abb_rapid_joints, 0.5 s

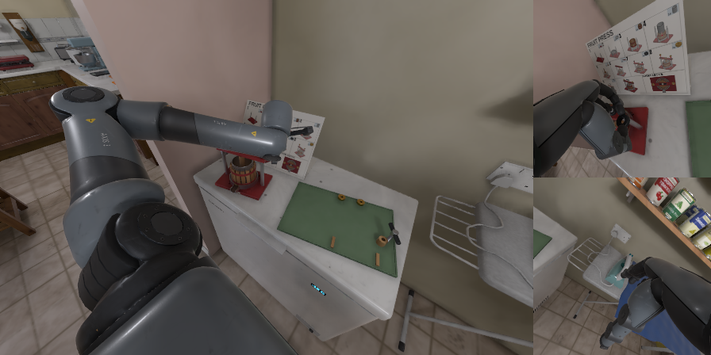R joints 6 76 32 124 79 -97 28, 467 -413 364, 0 0 -100, 100 0 0, 96, tips 17 -13 122, 29 106 123, 6 107 125, -18 107 121. L joints 50 102 -55 134 59 -85 107, 503 377 208, 0 -1 -100, -60 -80 1, 8, tips 17 -29 107, 25 -62 109, 6 -45 64, -13 -42 57. Torso joints 682. Base. Head 42 43. Camera 112 55 592, 54 48 -69, 67 -75 0
T_ROB_R: MoveAbsJ [5.8,75.7,32.3,124.3,79.1,-97.2,27.5], vmax, fine, tool0;
T_ROB_R: g_MoveTo 96.0;
T_ROB_R: Set_thumb [16.8,-12.7,121.9];
T_ROB_R: Set_index [29.1,106.0,123.5];
T_ROB_R: Set_middle [5.6,107.0,124.6];
T_ROB_R: Set_ring [-18.0,106.8,121.1];
T_ROB_L: MoveAbsJ [49.9,101.5,-55.0,134.1,59.4,-84.9,106.9], vmax, fine, tool0;
T_ROB_L: g_MoveTo 8.2;
T_ROB_L: Set_thumb [17.2,-28.6,107.1];
T_ROB_L: Set_index [25.3,-62.1,108.8];
T_ROB_L: Set_middle [5.6,-44.6,64.0];
T_ROB_L: Set_ring [-13.5,-42.0,56.7];
Set_torso [682.3];
Set_base [0.0,0.0,0.0];
Set_head [41.7,43.3];

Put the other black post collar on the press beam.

T_ROB_R: MoveAbsJ [5.8,75.8,32.3,124.3,79.1,-97.2,27.5], vmax, fine, tool0;
T_ROB_L: MoveAbsJ [45.4,119.0,-56.8,126.9,67.2,-63.3,90.0], vmax, fine, tool0;
T_ROB_L: g_MoveTo 0.0;
T_ROB_L: Set_thumb [18.2,-34.1,104.9];
T_ROB_L: Set_index [25.3,-55.0,105.5];
T_ROB_L: Set_middle [5.6,-44.6,63.9];
T_ROB_L: Set_ring [-13.2,-41.2,57.1];
